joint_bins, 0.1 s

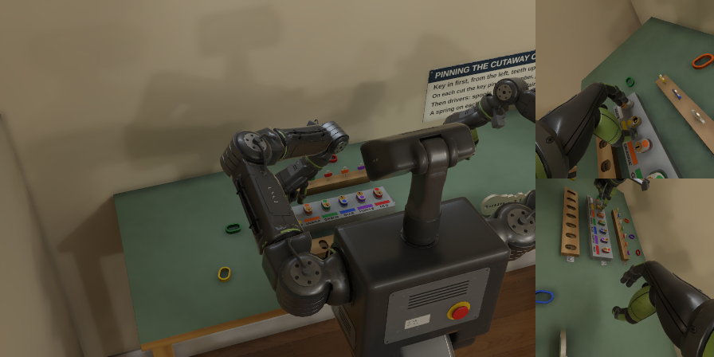R joints 115 77 -105 100 117 -67 -35, 449 -344 953, 0 0 -100, 58 81 0, 50, tips 15 14 124, 24 79 125, 6 79 125, -10 40 66, -22 39 59. L joints 108 7 -117 82 96 -105 156, 494 102 876, 1 4 -100, -2 -100 -4, 57, tips 15 -13 124, 24 -83 125, 6 -86 125, -10 -40 66, -22 -39 59. Torso joints 315. Base. Camera -745 488 1998, 75 -20 -63, -29 -96 -4

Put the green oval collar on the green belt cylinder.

128 128 128 128 128 128 128 134 128 128 128 128 128 128 128 128 128 128 128 128 128 128 128 132 137 128 141 118 135 112 122 128 128 128 128 129 128 128 130 128 128 128 128 128 128 128 128 128 128 128
